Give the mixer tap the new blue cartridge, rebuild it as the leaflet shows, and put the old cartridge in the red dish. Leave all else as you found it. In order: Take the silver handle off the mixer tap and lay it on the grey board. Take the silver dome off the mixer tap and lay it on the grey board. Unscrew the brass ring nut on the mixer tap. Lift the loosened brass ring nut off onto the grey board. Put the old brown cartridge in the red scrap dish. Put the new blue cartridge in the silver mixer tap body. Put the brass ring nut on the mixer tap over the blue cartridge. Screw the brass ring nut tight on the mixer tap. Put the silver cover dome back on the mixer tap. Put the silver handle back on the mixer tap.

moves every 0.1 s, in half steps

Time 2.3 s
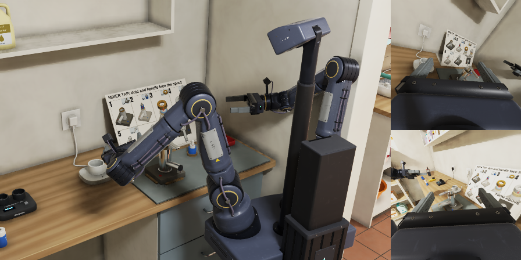C525 R539678696401507491491502600110e632624651 L445685621490507599591460512110e507626572

R502498499 L502498499
B499503500
B498512500
B496525500
B494536500
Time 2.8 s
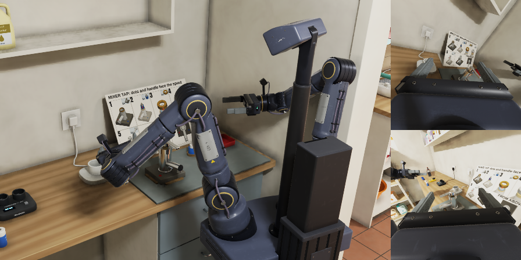C525 R534678692401507491491502600110e628624648 L440685617489507599591460513110e503626569

B492546500
B491553501
B490558501
B489562500
B489564500
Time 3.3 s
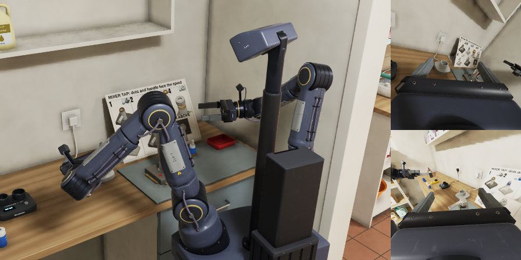C525 R508678672401507491491502600110e604624630 L414685597489507599591460513110e479626551

B490560501
B490556501
B491548500
R506500500 B493540500
B495530500
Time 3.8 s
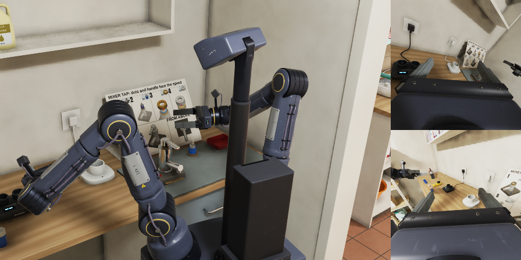C525 R486678655401507490491502600110e580624612 L392685580489507599591460513110e456626533

B497517500
hold
hold
hold
hold
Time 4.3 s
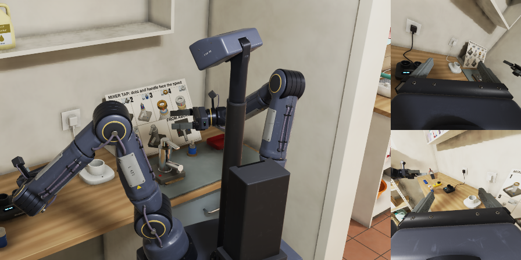C525 R484678654401507491491502600110e577624610 L391685579489507599591460513110e452626530

hold
hold
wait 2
R499500502
R494504508501504498500
R487508514502508493500
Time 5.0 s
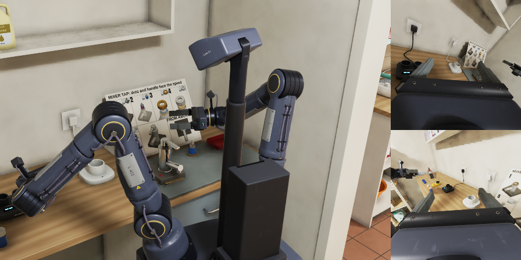C525 R483679655401509493493501600110e576624610 L390685579489507599591460513110e452626530

R483512520502510491500e498502507
R477516528503512489500e495502512
R473518537502516487500e491502513
R470520540502520487500e489502514
R467524543504522484500e488504516
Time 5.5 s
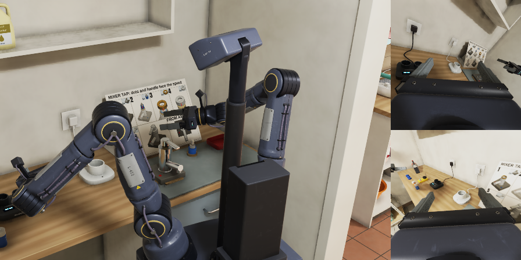C525 R475684665402520507507499600110e574625613 L390685579489507599591460513110e452626530

R468526547503524482500e487506519
R468526549501526481500e488506522
R470526548498528480500e488506524
R474526547496530480500e487508527
R479528542494532481500e488510529
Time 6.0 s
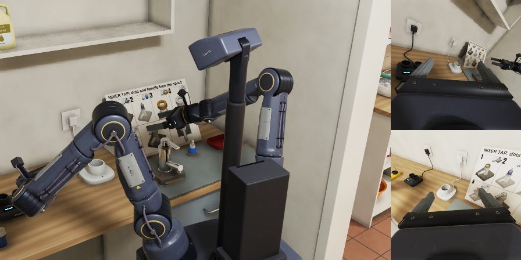C525 R466692678413538531532497595110e570627619 L390685579489507599591460513110e452626530

R484528538494532479500e490512530
R491526532491530478500e491514532
R497524524488530481500e493516533
R505522517486530481500e495516533
R511520509484528480500e497518532
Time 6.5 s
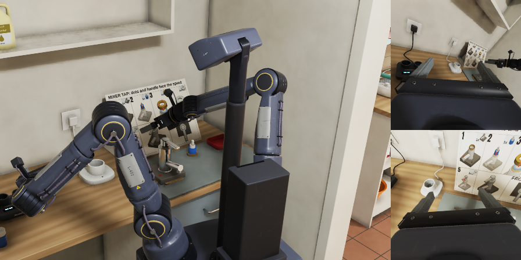C525 R464699685434558548557497582110e567631629 L390685579489507599591460513110e452626530

R515516500482526480500e499518532
R519514494480524481500e501520533
R524512489480522481500e503518532
R527508484480518481500e503518530
R528506481480516483500e503518526
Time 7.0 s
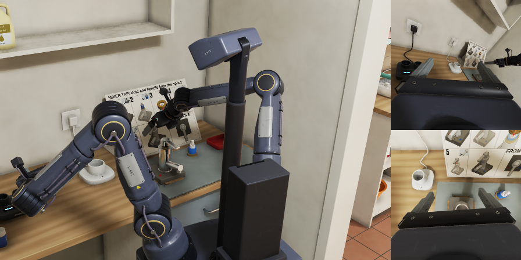C525 R469703683457577546573500569110e568636637 L390685579489507599591460513110e452626530

R529502479483514484500e505518524
R527498479483510486500e504516522
R526496482484510488500e506514519
R521498486489508491500e503512516
R517498487491504492500e501510512
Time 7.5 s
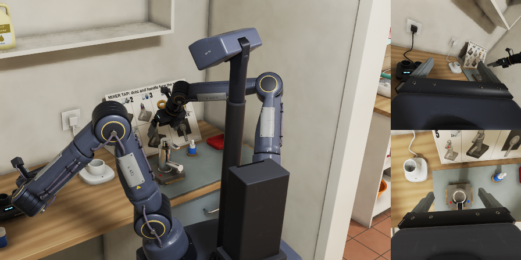C525 R475703678470587538579500562110e569640642 L390685579489507599591460513110e452626530

R514496490493502496500e502506508
R508496493495502497500e501504504
hold
hold
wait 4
R503498497
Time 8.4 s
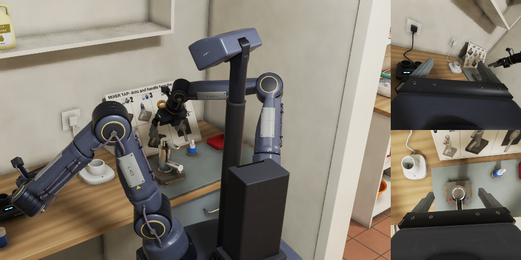C525 R477702677472589536579500561110e570641643 L390685579489507599591460513110e452626530

hold
hold
R502502499500500500460
R503516503500500500460
R504530505500500500460
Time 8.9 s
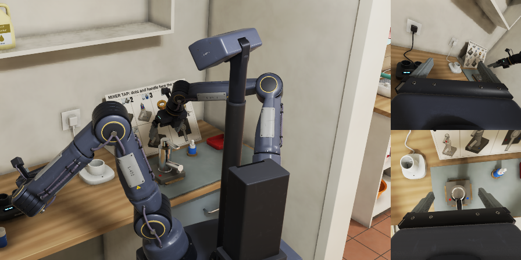C525 R477705677473589536579500561110e570641644 L390685579489507599591460513110e452626530

R504536505
R504534505
R503528503500498500464
R503522503
R502510501
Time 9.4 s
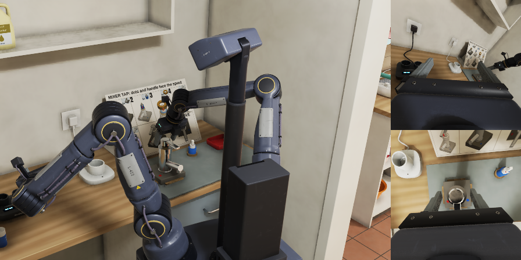C525 R477713679472589536579500561068e569643646 L390685579489507599591460513110e452626530

hold
hold
hold
hold
R502500499500500500460
R502500499500500500460
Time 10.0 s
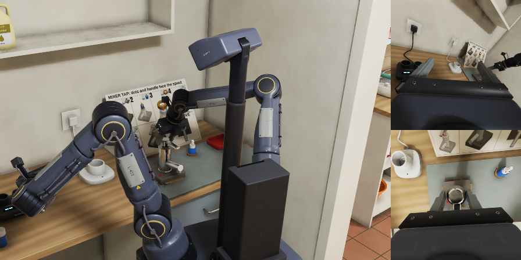C525 R477713679473589536579500561043e569643646 L390685579489507599591460513110e452626530

R502498499500500500460
R501498498500500500462
hold
hold
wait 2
R501486498
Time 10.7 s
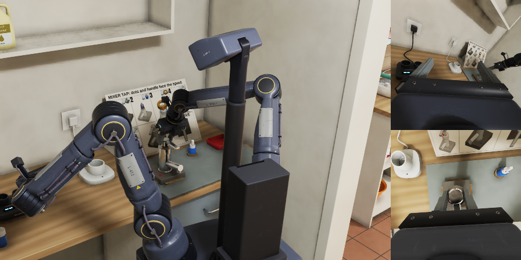C525 R477713679473589536579499561037e569643646 L390685579489507599591460513110e452626530

R501474498
R502462499
R504454501
R524466512
R547486526
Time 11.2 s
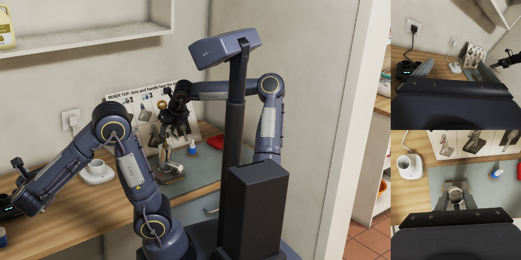C525 R480704681473589536579499561037e571641644 L390685579489507599591460513110e452626530

R568510539
R578528546
R582540547
R578546544
R565562537
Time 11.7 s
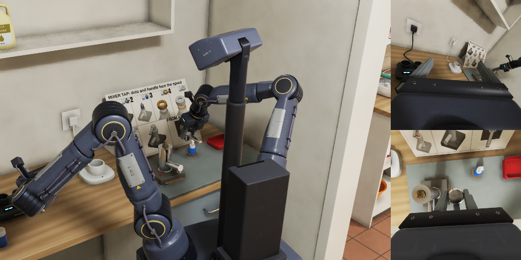C525 R501714693473589536579500561037e585641641 L390685579489507599591460513110e452626530

R552580528e524522518
R530588516e510528528
R514590504
R506582498
R501570498
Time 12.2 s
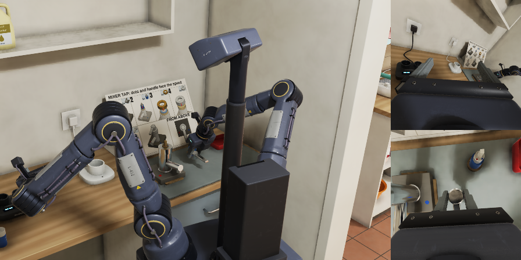C525 R506738696473589536579500561037e586648648 L390685579489507599591460513110e452626530

R501556498
R501546498
R502532499
R502520499
R501508498
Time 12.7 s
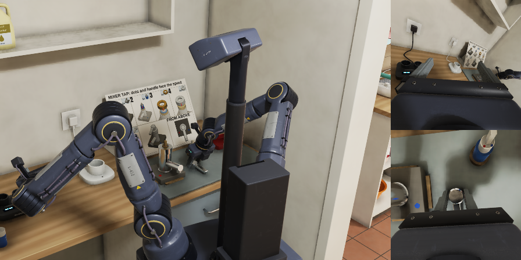C525 R506748697473589536579500561037e583652653 L390685579489507599591460513110e452626530

hold
hold
R502500499500500500527
hold
hold
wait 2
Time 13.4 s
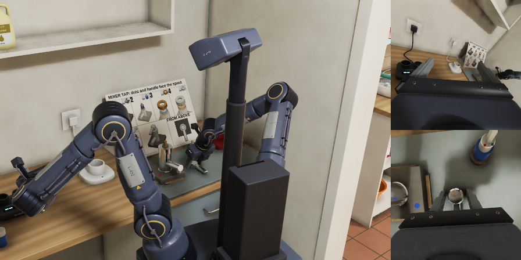C525 R506748696473589536579500561058e583652653 L390685579489507599591460513110e452626530

hold
hold
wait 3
R500474500500500500516
R500448500
R501426498
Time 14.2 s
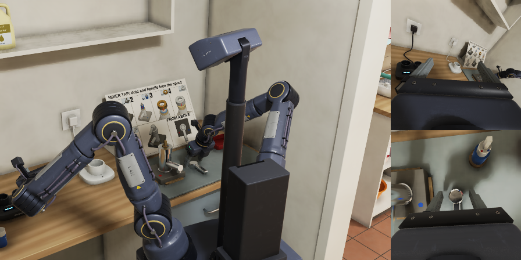C525 R506743697473589536579500561064e584650651 L390685579489507599591460513110e452626530

R501412498
R497402497
R490398493501500502500
R472406481
R454420470
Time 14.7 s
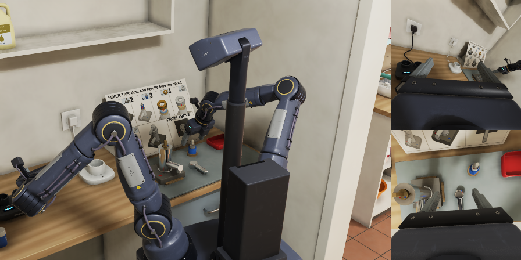C525 R503718694472589536579500561080e587642641 L391685579489507599591460513110e452626530

R436438460
R428458454
R426468455
R434476459e455504517
R446490466e461506518
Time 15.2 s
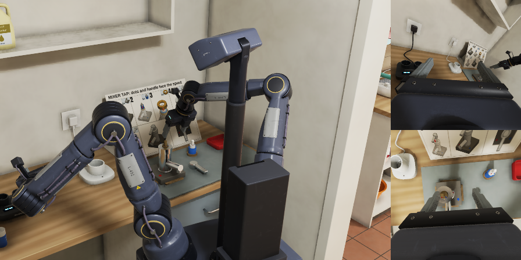C525 R484706683472589536579500561080e576641643 L390685579489507599591460513110e452626530

R456500471e464506513
R473512481
R489520491
R497514497
hold
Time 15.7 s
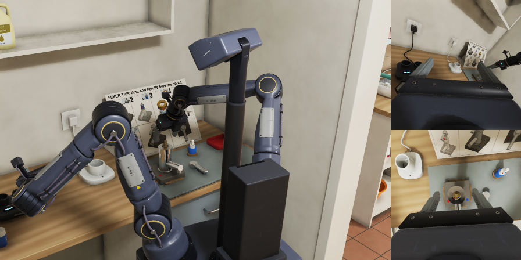C525 R477709679472589536579500561080e570642645 L390685579489507599591460513110e452626530

hold
R503518497
R503536497
R502544499
R502542499
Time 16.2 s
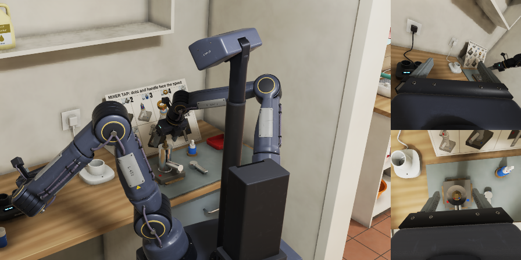C525 R477715679472589536579500561080e569643647 L390685579489507599591460513110e452626530

R502534499
R504522499
R504512499
hold
R501500498
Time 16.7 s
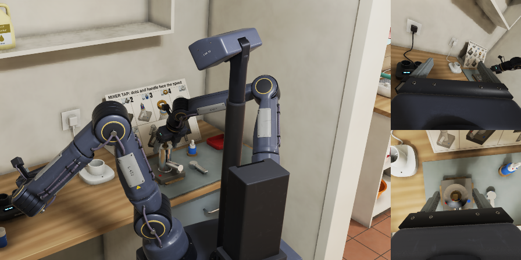C525 R477721679472589536579500561080e568645648 L390685579489507599591460513110e452626530

hold
R502498499500500500460
R502498499500500500460
R502498499500500500460
hold
R502498499500500500460
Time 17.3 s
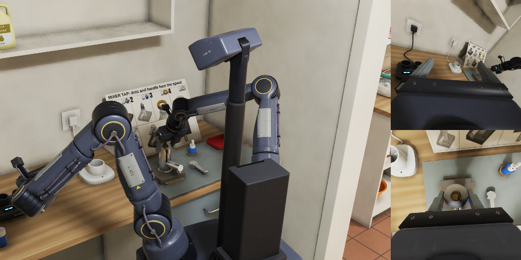C525 R477721679472589536579500561056e568645648 L390685579489507599591460513110e452626530

R501498498501500502460
R501498498501500502490
R501498498500500500490
R501498498500500500490
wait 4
R501488498
R501476498
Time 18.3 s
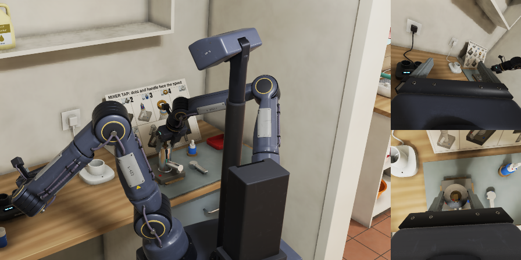C525 R477720679472589536579500561056e568644648 L390685579489507599591460513110e452626530

R502460499
R504446501
R512436505
R524438512
R555474530500506500500
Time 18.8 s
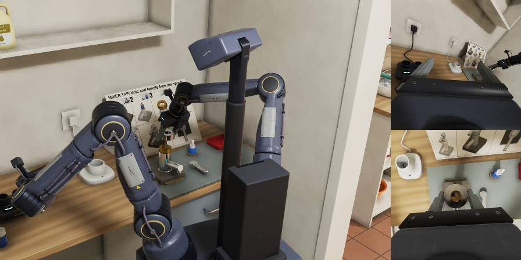C525 R481705681472589536579500561056e572641644 L390685579489507599591460513110e452626530

R582510547500510500500
R594532552500510500500
R594536552500512500500
R594538552500512500500
R592538550500512500500e543506491
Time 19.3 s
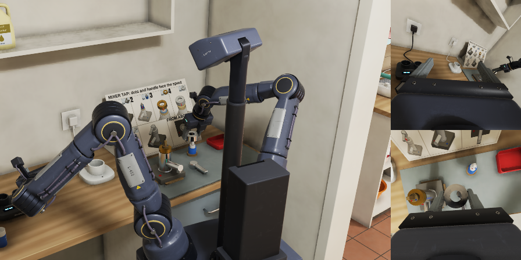C525 R506715695476589539585500552056e585640639 L390685579489507599591460513110e452626530

R594540550500512500500
R592538550500512500500
R594538550502512499500
R589538549502510499500
R584548546500510500500
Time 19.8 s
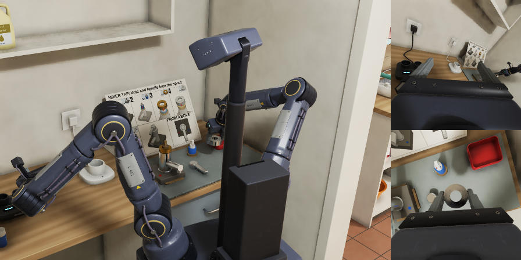C525 R530726710481589541590500543056e595642638 L390685579489507599591460513110e452626530

R574560541500512500500
R557566529500512500500
R534566517502512499500
R517560508502512499500
R507552502500510500500
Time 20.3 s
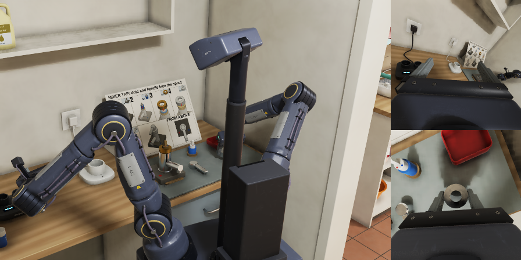C525 R541744716485589543595500532056e597648644 L390685579489507599591460513110e452626530

R504536499500506500500
R503522497
R501510498
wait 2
R500500500500500500524
hold
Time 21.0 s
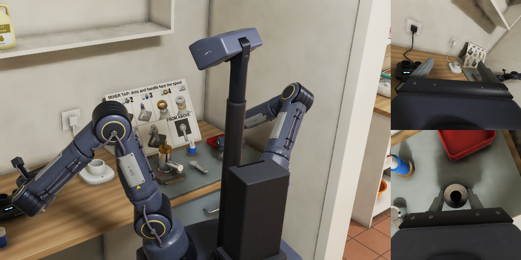C525 R542748716486589543595500531056e595650646 L390685579489507599591460513110e452626530

hold
hold
hold
R501498498
hold
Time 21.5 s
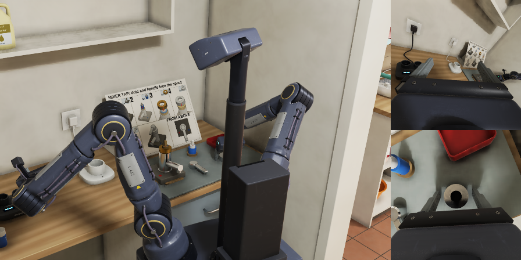C525 R541748716486589543595500531080e595650647 L390685579489507599591460513110e452626530

hold
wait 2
R502474499500500500486
R502446499498504501500
R498422494490522501500
R488410487482540501500
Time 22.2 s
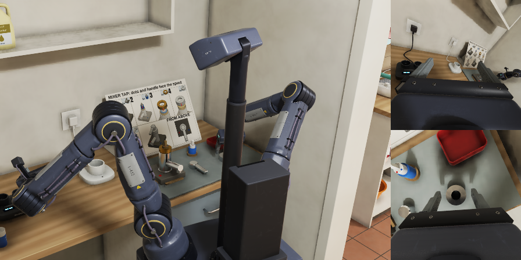C525 R542738716489590541597501524067e595646642 L391685579489507599591460513110e452626530

R465412475478548502500
R445422462476552503500
R430442452475550501500
R417458445475550501500
R412468442475550501500e439514533
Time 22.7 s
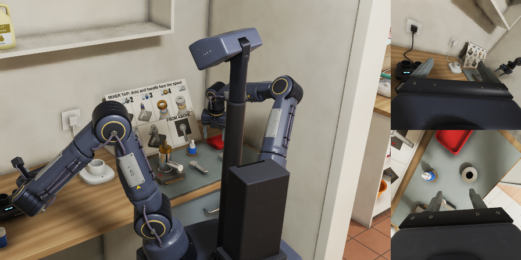C525 R526720705502597522597503476066e583643644 L390685579489507599591460513110e452626530

R410470443478550502500
R411470445485550505500
R411468447491552505500
R409468445493552506500
R412470449496550507500
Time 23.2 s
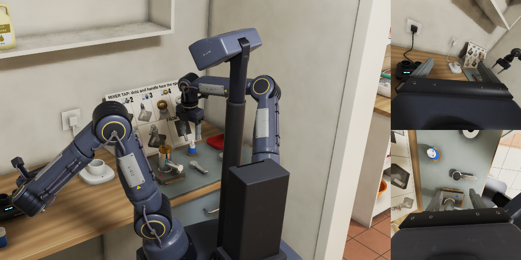C525 R500711690505600506574501433066e565644648 L390685579489507599591460513110e452626530

R420472455496550507500
R425474457493550506500
R435482463493552506500
R447494468496548507500
R467508480497528505500
